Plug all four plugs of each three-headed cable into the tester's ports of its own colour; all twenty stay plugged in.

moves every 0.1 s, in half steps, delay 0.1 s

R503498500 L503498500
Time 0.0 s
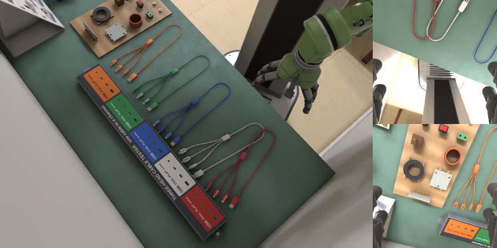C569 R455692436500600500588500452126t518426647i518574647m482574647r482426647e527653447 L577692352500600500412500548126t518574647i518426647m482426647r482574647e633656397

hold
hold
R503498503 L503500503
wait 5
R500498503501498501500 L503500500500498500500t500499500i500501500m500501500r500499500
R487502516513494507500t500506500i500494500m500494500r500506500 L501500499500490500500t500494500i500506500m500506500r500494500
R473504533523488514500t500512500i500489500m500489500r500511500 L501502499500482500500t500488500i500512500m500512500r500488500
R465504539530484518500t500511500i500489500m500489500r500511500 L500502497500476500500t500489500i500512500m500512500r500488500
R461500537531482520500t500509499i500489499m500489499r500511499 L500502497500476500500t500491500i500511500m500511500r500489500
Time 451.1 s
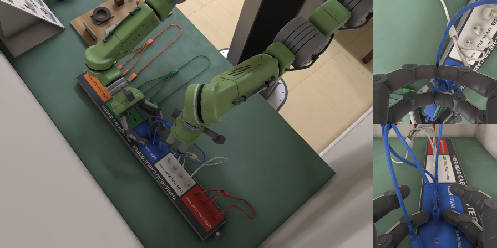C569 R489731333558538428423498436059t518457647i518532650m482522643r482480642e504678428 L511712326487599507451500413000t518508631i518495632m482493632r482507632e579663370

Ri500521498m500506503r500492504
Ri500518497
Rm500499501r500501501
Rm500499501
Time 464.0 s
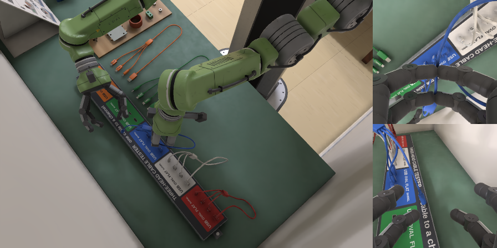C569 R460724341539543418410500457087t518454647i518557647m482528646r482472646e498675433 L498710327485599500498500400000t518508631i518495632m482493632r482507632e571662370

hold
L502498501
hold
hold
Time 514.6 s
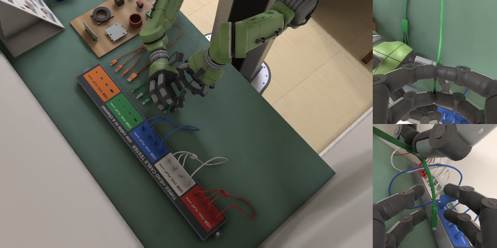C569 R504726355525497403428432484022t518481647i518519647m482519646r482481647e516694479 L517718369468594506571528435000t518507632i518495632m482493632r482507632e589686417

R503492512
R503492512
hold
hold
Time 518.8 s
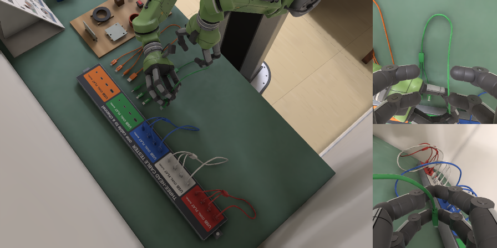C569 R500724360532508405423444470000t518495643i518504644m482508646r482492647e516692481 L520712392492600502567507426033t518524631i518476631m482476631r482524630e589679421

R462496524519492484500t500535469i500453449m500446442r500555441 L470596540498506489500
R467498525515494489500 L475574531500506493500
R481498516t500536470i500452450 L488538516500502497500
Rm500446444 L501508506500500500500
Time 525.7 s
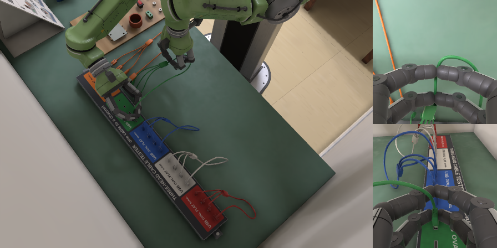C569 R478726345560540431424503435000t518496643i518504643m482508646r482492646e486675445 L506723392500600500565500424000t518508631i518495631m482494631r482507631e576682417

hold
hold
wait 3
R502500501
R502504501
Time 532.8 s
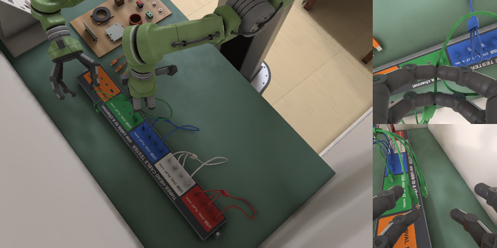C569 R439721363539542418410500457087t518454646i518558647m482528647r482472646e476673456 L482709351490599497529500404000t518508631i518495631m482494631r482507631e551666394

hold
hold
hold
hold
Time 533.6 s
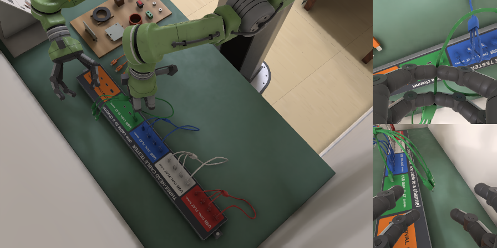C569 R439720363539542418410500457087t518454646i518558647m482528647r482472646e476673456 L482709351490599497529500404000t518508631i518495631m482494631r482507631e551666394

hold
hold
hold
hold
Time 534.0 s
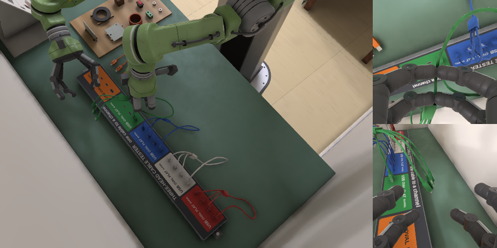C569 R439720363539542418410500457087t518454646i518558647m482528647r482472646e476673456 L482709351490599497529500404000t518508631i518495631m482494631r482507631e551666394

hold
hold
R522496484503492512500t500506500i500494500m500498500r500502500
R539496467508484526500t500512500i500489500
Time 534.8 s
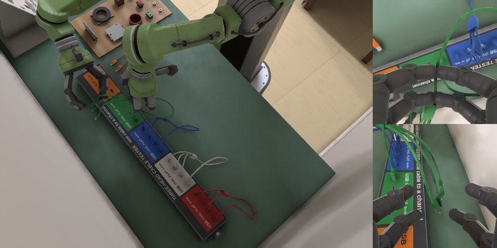C569 R449721351539557427420481443057t518470646i518542647m482526647r482474646e481672449 L482709351490599497529500404000t518508631i518495631m482494631r482507631e551666394

R525512442503490517500t500504500i500488500
R517512453501496508500i500488500
R511508475t500511497i500484497m500483495r500516495
R506500492t500501500i500499500m500501500r500499500
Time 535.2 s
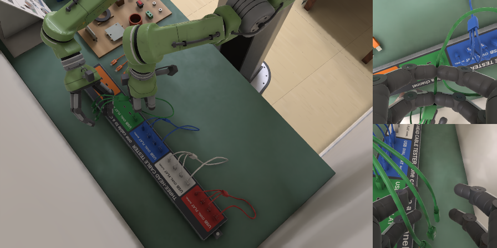C569 R453724342537561430425476439037t518475646i518528646m482524646r482476646e481670442 L482709351490599497529500404000t518508631i518495631m482494631r482507631e551666394

Rt500502500i500496500m500498500r500502500
Rt500495502i500502501m500509502r500492502
hold
hold
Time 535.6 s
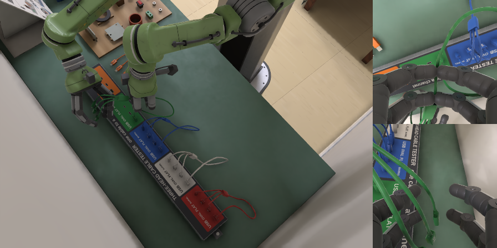C569 R453724342537561430425476439036t518474647i518526646m482525646r482475646e481670442 L482709351490599497529500404000t518508631i518495631m482494631r482507631e551666394

hold
R500500503
hold
hold
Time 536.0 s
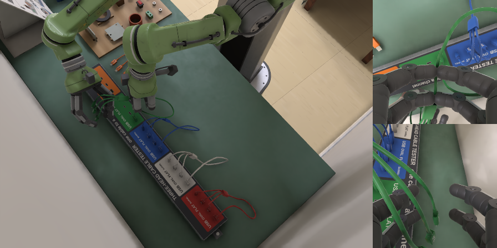C569 R453724342537561430424476439037t518474647i518526646m482526647r482474646e481670442 L482709351490599497529500404000t518508631i518495631m482494631r482507631e551666394

hold
R502492504499502502500t500506500i500496500m500495500r500504500
R501488506497506500500
R501490506i500496500m500495500
Rt500506500i500496500m500495500r500504500
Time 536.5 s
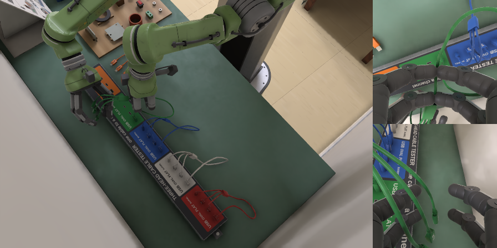C569 R453723342535560428423475441029t518479647i518523646m482523647r482477646e482671444 L482709351490599497529500404000t518508631i518495631m482494631r482507631e551666394

Rt500505500i500496500m500495500r500504500
Rt500505500i500496500m500495500
Rt500506500i500496501m500495500r500504501
Rt500505500i500496500m500495500r500504500
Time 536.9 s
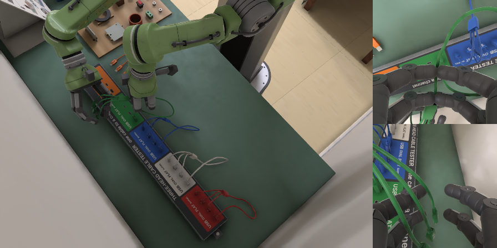C569 R453722342535560428423475441019t518484647i518519646m482517647r482481646e482671444 L482709351490599497529500404000t518508631i518495631m482494631r482507631e551666394

Rt500505500i500495500m500495500r500504500
Rt500505500i500495500m500495500r500505500
Rt500505500i500495500m500495500r500505500
R503498502t500505500i500495500m500495500r500505500
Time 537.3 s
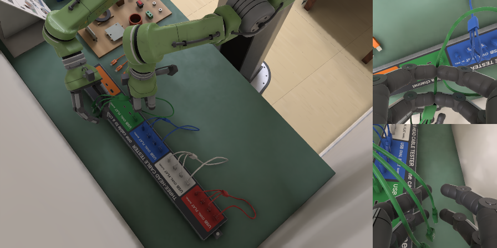C569 R453722342535560428423475441007t518491647i518514647m482512647r482486647e482671444 L482709351490599497529500404000t518508631i518495631m482494631r482507631e551666394

Rt500504500i500495500m500495500r500505500
Ri500495500m500495500r500505500
Ri500495500m500499500r500500499
Rt500501499i500498499m500497499r500503499
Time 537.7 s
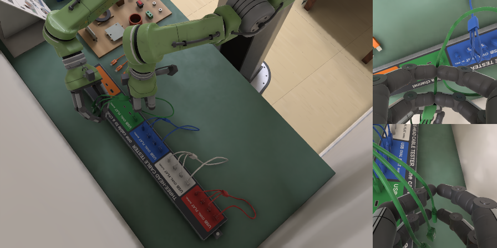C569 R453723342535560428423475441000t518495647i518509647m482509648r482489647e482671444 L482709351490599497529500404000t518508631i518495631m482494631r482507631e551666394

Rt500514493i500481490m500479489r500521490
Rt500519489i500475485m500473484r500527486
Rt500511495i500486493m500483492r500516493
Rt500502499i500497499m500494498r500505498
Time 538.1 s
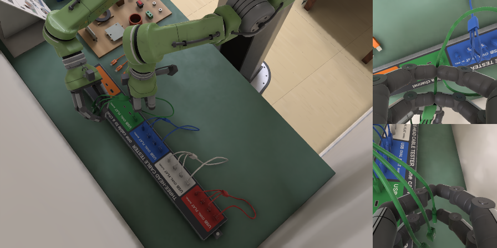C569 R453722342535560428423475441000t518497646i518507646m482507647r482490646e482671444 L482709351490599497529500404000t518508631i518495631m482494631r482507631e551666394

hold
Rt500501498i500497498
R509498504500500497500t500502498i500497498 L507498500500504500500
R532500514498496489500 L524500495500516500500
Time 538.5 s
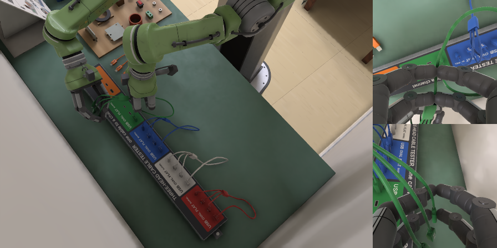C569 R453722342535560428423475441000t518495646i518508646m482508647r482489647e482671444 L482709351490599497529500404000t518508631i518495631m482494631r482507631e551666394

R552502523497494478500 L539502491499528502500
R559504528495492469500 L545502489499534502500
R556504526495492469500 L545502486500534500500
R551506522495490469500 L541504485500534500500
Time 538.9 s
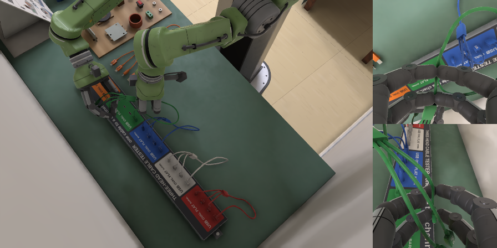C569 R463723347547552429422486439000t518495646i518508646m482508647r482489647e484674448 L489709349489599499510500400000t518508631i518495631m482494631r482507631e557668394

R546510519497490470500 L539508484500536500500
R538512516497492478500 L535510483500536500500
R529512514497496483500 L528510486501532498500
R519506509t500520488i500472483m500468480r500532482 L518506493498518499500
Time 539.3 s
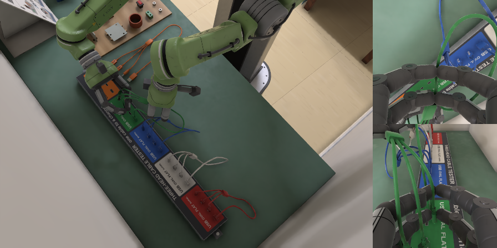C569 R471725350560540431425499434000t518495646i518508646m482508647r482489647e484675448 L496711345489599502484500401000t518508631i518495631m482494631r482507631e561668393

Rt500534474i500454461m500451457r500549459 L508500499498506499500
Rt500540464i500449446m500447441r500554444
Rt500539466m500447442r500553445 L502498501500500500500
Ri500449447
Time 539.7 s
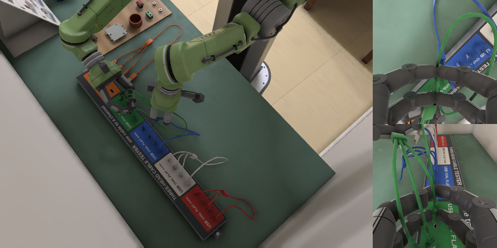C569 R473726351561539431425501434000t518498644i518507645m482507646r482491646e485675448 L498712345490599502479500402000t518508631i518495631m482494631r482507631e561668393

Rm500447444r500552447
hold
hold
hold
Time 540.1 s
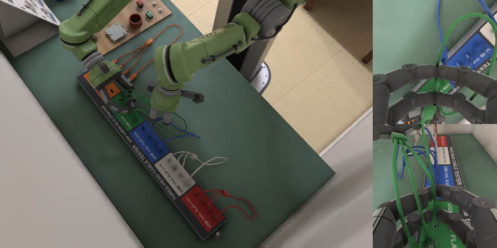C569 R473726351561539431425501434000t518499644i518507645m482507646r482492645e485675448 L498712345489599502479500402000t518508631i518495631m482494631r482507631e561668393

R502500501
R503504502497502500500
R504506505496504502500
R504506505498504503500
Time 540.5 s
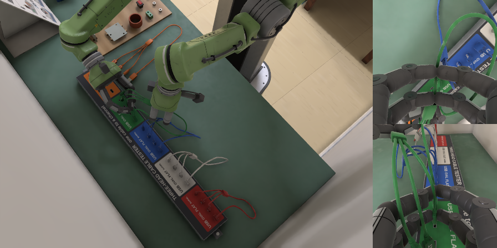C569 R473726351560538430424500435000t518499644i518507645m482507646r482492645e485676449 L498712345489599502479500402000t518508631i518495631m482494631r482507631e561668393

L502498501
hold
hold
hold
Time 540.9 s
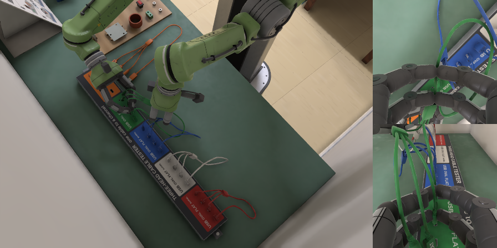C569 R473727351559538429423499436000t518499644i518507645m482507646r482492645e486677449 L498712345489599502479500402000t518508631i518495631m482494631r482507631e561668393

hold
hold
hold
hold
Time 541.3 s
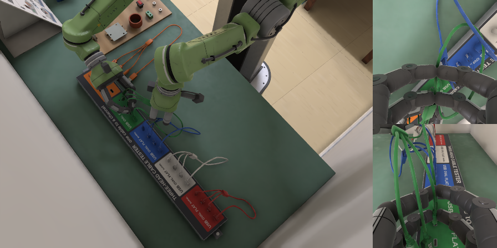C569 R473727351559538429423499436000t518499644i518507645m482507646r482492645e486677449 L498712345489599502479500402000t518508631i518495631m482494631r482507631e561668393

hold
hold
R501498498
hold
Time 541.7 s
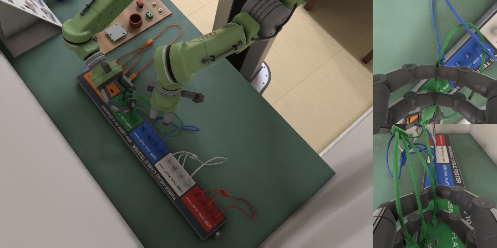C569 R473727351559538429423499436000t518499644i518507645m482507646r482492645e486677449 L498712345489599502479500402000t518508631i518495631m482494631r482507631e561668393

hold
R502500501
hold
R502502501
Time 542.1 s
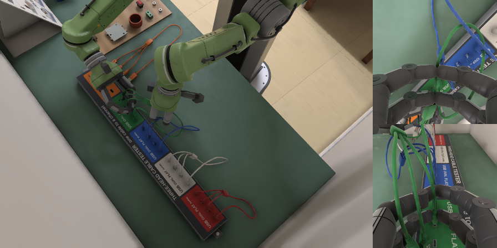C569 R473727351559538429423499436000t518499644i518507645m482507646r482492645e486677449 L498712345489599502479500402000t518508631i518495631m482494631r482507631e561668393

R502502501
R503504502
R503506502
hold
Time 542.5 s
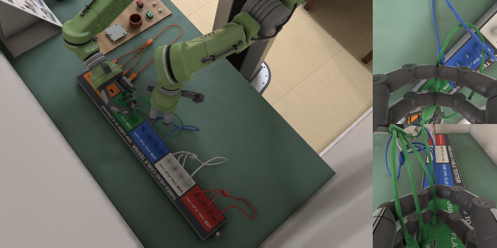C569 R473728351559538429423498436000t518499644i518507645m482507646r482492645e486677449 L498712345489599502479500402000t518508631i518495631m482494631r482507631e561668393

hold
R503510502500500500500
R503514502
R504516505
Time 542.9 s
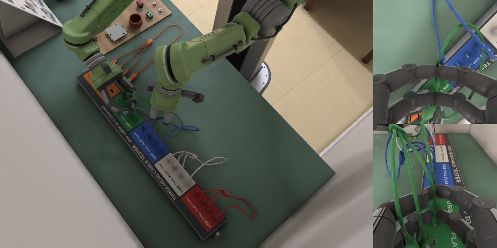C569 R473728351559538428423498436000t518499644i518507645m482507646r482492645e485677449 L498712345489599502479500402000t518508631i518495631m482494631r482507631e561668393

R504518505
R505520504
R505520504
hold
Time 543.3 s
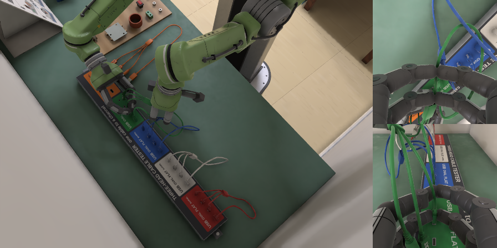C569 R473728351559538428423498436000t518499644i518507645m482507646r482492645e485677448 L498712345489599502479500402000t518508631i518495631m482494631r482507631e561668393

R505520504
hold
R506518505
hold
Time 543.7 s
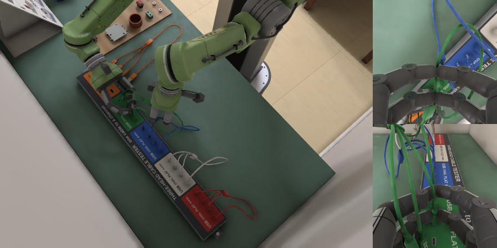C569 R473729351559538428423498436000t518499644i518507645m482507646r482492645e485677448 L498712345489599502479500402000t518508631i518495631m482494631r482507631e561668393

R506518505
R508518506
R508520506
R508522506
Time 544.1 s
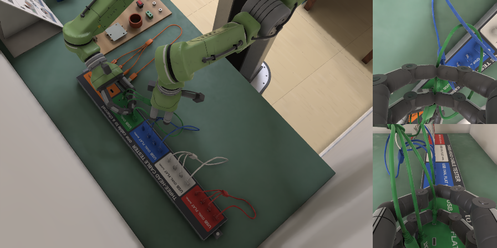C569 R473729351558538428423498436000t518499644i518507645m482507646r482492645e485677449 L498712345489599502479500402000t518508631i518495631m482494631r482507631e561668393

hold
R508524506
hold
hold
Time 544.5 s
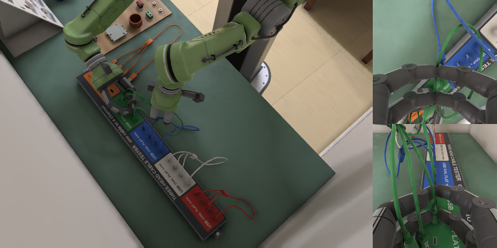C569 R473730351558538428423497436000t518499644i518507645m482507646r482492645e485677448 L498712345489599502479500402000t518508631i518495631m482494631r482507631e561668393

hold
hold
R505508504
R502500501
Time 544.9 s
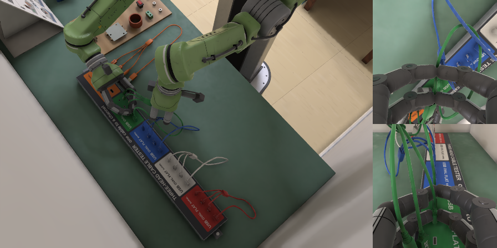C569 R473729351558538428423497436000t518499644i518507645m482507646r482492645e485677449 L498712345489599502479500402000t518508631i518495631m482494631r482507631e561668393

hold
R502500501
hold
hold
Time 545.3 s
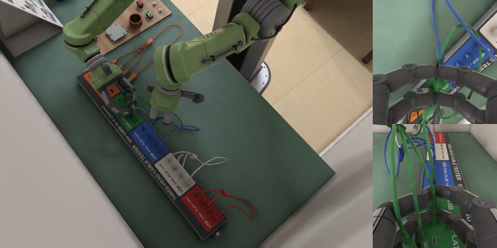C569 R473729351559538429423498436000t518499644i518507645m482507646r482492645e485677449 L498712345490599502479500402000t518508631i518495631m482494631r482507631e561668393

Rt500524484i500459469m500457465r500542468
Rt500492500i500495496m500491493r500508493
Rt500469504i500523505m500511498r500489498
Rt500468503i500525506m500511498r500489498
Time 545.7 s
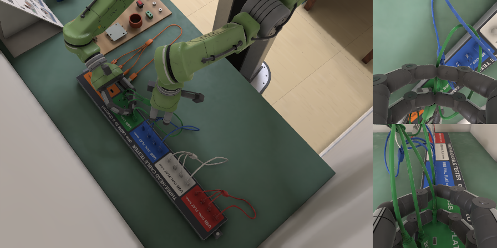C569 R473729351559538429423498436000t518494645i518506644m482508646r482490645e485677449 L498712345490599502479500402000t518508631i518495631m482494631r482507631e561668393

Rt500466501i500527506m500512497r500489497
Rt500480499i500523501m500518501r500482501
Ri500521499m500513503r500489503
Ri500520498m500508504r500493504
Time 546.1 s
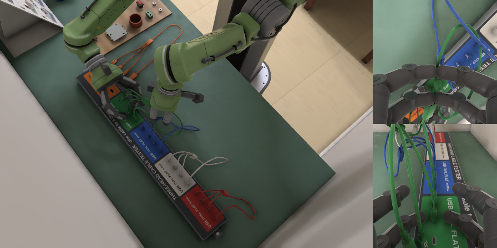C569 R473730351559538429423499436064t518457647i518536650m482523644r482475643e485677449 L498712345490599502479500402000t518508631i518495631m482494631r482507631e561668393

Ri500518497r500500503
hold
Ri500507498m500499500
hold
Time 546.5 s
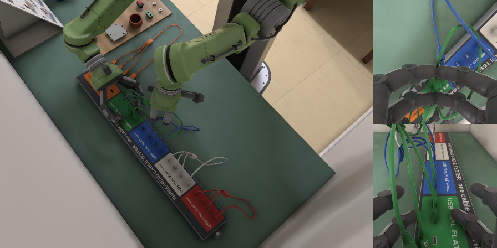C569 R473730351559538429423498436085t518455646i518556647m482528647r482472647e485677449 L498712345490599502479500402000t518508631i518495631m482494631r482507631e561668393

R500498503
R489496515
R476494529 L500498503500498500500
R463490537 L491496513500486500500
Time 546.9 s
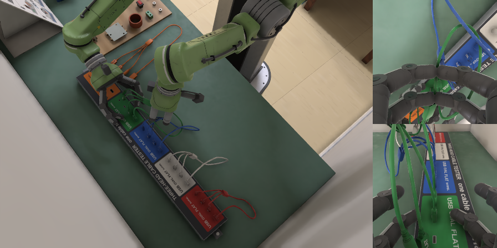C569 R471729353559538429423498436087t518455646i518557647m482528647r482472647e484677450 L498712345489599502479500402000t518508631i518495631m482494631r482507631e561668393

R453488537500502500500 L479494522500472500500
R445484531500506500500 L470492528500464500500
R443480527502510501500 L470492528502462501500
R441476523502512501500 L470494528502462501500
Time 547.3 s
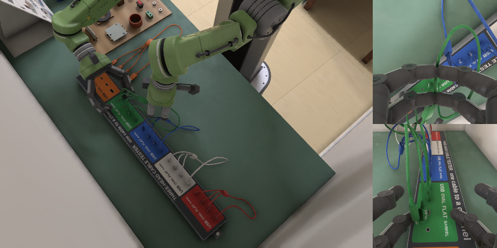C569 R461727359557538427421499438087t518455646i518558647m482528647r482472647e480676453 L493711349490599500499500400000t518508631i518495631m482494631r482507631e558669395

R441476519504516501500 L470494528499462502500
R441474516504518501500 L469494529499462502500
R441474516504520501500 L469496529500462500500
R439474515503520502500 L467496528502462501500
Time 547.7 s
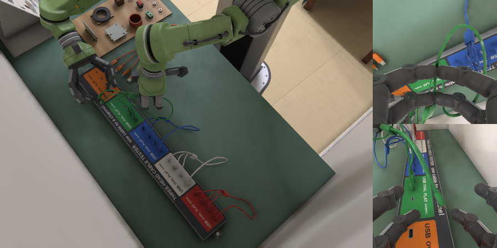C569 R448722363548540422415500447087t518455646i518558647m482528647r482472647e478674455 L486710354489599497526500403000t518508631i518495631m482494631r482507631e554669397

R444478516503518502500 L467498525502464501500
R463484510502510501500 L478498516499478502500
L494498505500492500500
hold
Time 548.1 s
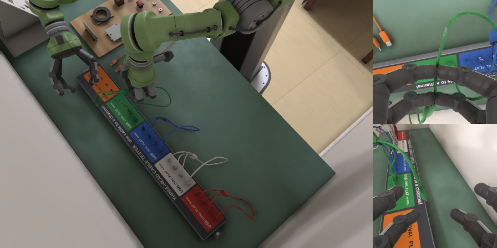C569 R437719365540542418410500456087t518455646i518558647m482528647r482472647e476673457 L480710358490599495545500411000t518508631i518495631m482494631r482507631e551669398

Le503492500
hold
L504498501499500502500
hold
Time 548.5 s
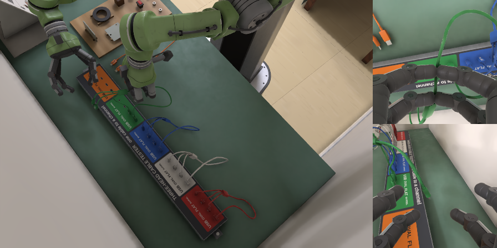C569 R438719365540542418410500456087t518455646i518558647m482528647r482472647e476673457 L480710358490599496545500411000t518508631i518495631m482494631r482507631e551668398

hold
L502498501
hold
hold
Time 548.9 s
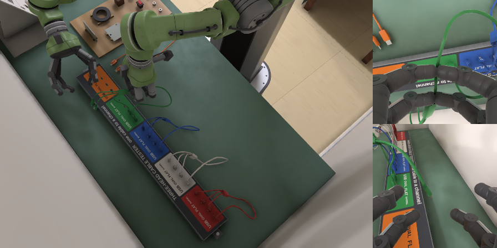C569 R438719365540542418410500456087t518455646i518558647m482528647r482472647e476673457 L480710358490599495545500411000t518508631i518495631m482494631r482507631e551668398

R516500495498498516500t500503500i500498500m500497500r500503500
R531502488498496530500t500509500i500492500
R539504484497494538500t500512500i500488500r500502500
R539504484496492539500t500512500i500488500
